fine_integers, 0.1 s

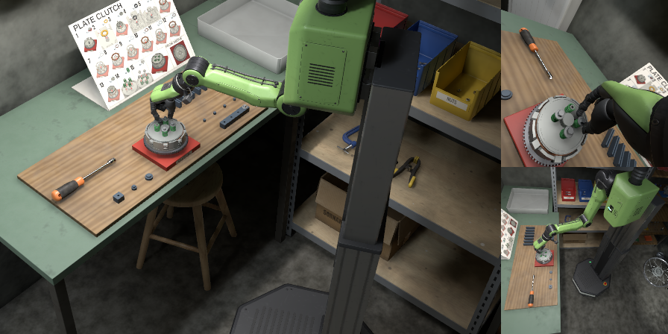R 526 -213 970, 0 -10 -99, 100 -1 0, 1, tips 3 36 125, 27 59 126, 6 45 77, -10 41 68. Base. Camera -66 1321 2317, 15 -71 -69, -97 -24 4
52591,-21255,96998,21815,21542,-1120,107,281,3586,12486,2696,5922,12582,607,4464,7719,-1015,4114,6783,0,0,0

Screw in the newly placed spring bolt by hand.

52599,-21245,97032,21844,21502,-1123,783,628,3037,12486,2332,6426,12580,606,4455,7719,-1013,4115,6749,-1,0,0
